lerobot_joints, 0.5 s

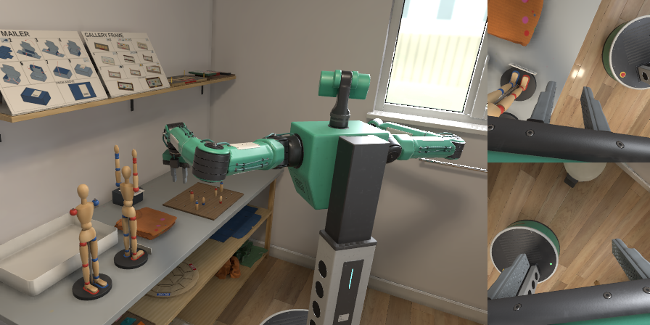R joints 23 86 -21 123 -92 94 -146, 419 -457 280, 0 0 -100, 0 -100 0, 110. L joints 77 133 -76 127 106 -79 -36, 219 588 341, 15 -9 -98, -50 -86 0, 33. Torso joints 701. Base. Camera -1159 783 927, 89 -30 -34, -30 -95 6
{"right_j1.pos": 23.4, "right_j2.pos": 85.7, "right_j3.pos": -21.5, "right_j4.pos": 122.7, "right_j5.pos": -92.2, "right_j6.pos": 93.9, "right_j7.pos": -145.8, "right_grip.pos": 100, "left_j1.pos": 76.6, "left_j2.pos": 133.1, "left_j3.pos": -75.9, "left_j4.pos": 127.2, "left_j5.pos": 105.7, "left_j6.pos": -79.5, "left_j7.pos": -35.8, "left_grip.pos": 30, "t1.pos": 701.4, "forward.pos": 0.0, "left.pos": 0.0, "turn_left.pos": 0.0}

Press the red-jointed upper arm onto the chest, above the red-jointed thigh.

{"right_j1.pos": 23.4, "right_j2.pos": 85.8, "right_j3.pos": -21.5, "right_j4.pos": 122.7, "right_j5.pos": -92.1, "right_j6.pos": 93.8, "right_j7.pos": -145.8, "right_grip.pos": 100, "left_j1.pos": 71.9, "left_j2.pos": 114.7, "left_j3.pos": -78.2, "left_j4.pos": 125.0, "left_j5.pos": 98.2, "left_j6.pos": -71.4, "left_j7.pos": -26.3, "left_grip.pos": 30, "t1.pos": 701.4, "forward.pos": 0.0, "left.pos": 0.0, "turn_left.pos": 0.0}
